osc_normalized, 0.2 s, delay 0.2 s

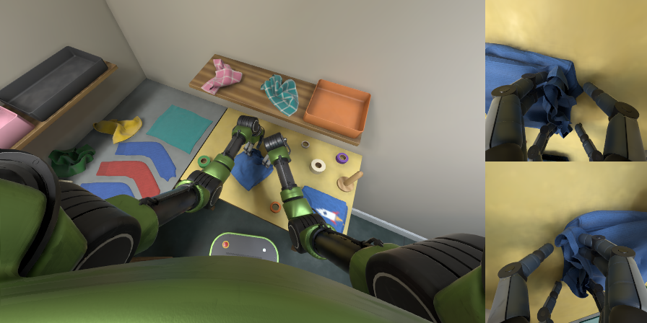R 551 -77 25, -7 14 -99, -80 59 14, 38, tips 0 -28 145, 12 27 146, -12 27 146. L 609 15 22, -16 3 -99, 78 -61 -15, 52, tips 0 35 145, 12 -34 147, -12 -34 147. Base. Camera 97 8 876, 45 6 -89, 13 -99 0

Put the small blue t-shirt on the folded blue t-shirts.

[-0.002, -0.001, -0.021, 0.000, 0.000, 0.000, 0.40, 0.000, 0.000, 0.000, 0.000, 0.000, 0.000, 0.000, 0.000, 0.000, 0.000, -0.001, -0.008, 0.000, 0.000, 0.000, 0.18, 0.000, 0.000, 0.000, 0.000, 0.000, 0.000, 0.000, 0.000, 0.000, 0.000, 0.000, 0.000]
